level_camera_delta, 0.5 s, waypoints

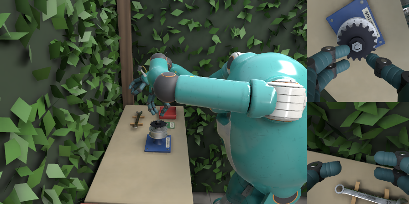R -124 460 1240, -78 60 -17, -20 0 98, 40, tips 0 -29 130, 12 28 130, -12 28 130. L 18 482 1033, -1 100 -1, 81 0 -58, 22, tips 0 20 145, 12 -19 147, -12 -19 147. Base. Camera 652, 0 39 92, 100 1 0

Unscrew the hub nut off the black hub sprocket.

R500500500500500500501t500499500i500500500m500500500 L502536501500497500501t500501500i500500500m500500500 B500500500
